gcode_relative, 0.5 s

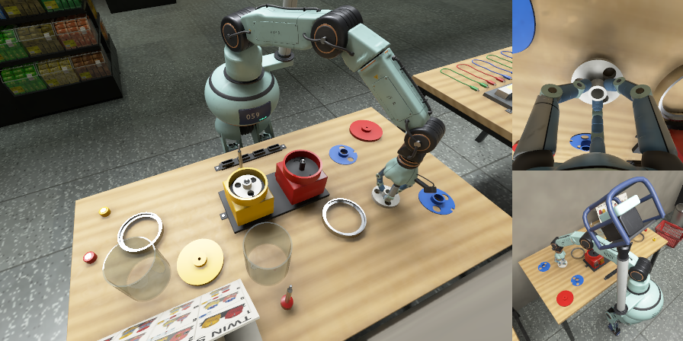R 598 251 31, 0 0 -100, -34 -94 0, 22, tips 0 -19 146, 16 9 146, -17 9 145. Base. Camera 877 -322 718, -61 24 -76, 39 92 -3

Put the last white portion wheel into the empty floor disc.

G91 G1 X-0.3 Y-0.4 Z9.3 A0.0 B0.0 C0.0 S6.9
M100 (thumb) 0.0 -1.4 0.3
M100 (index) 2.0 0.9 0.7
M100 (middle) -2.3 0.4 1.0
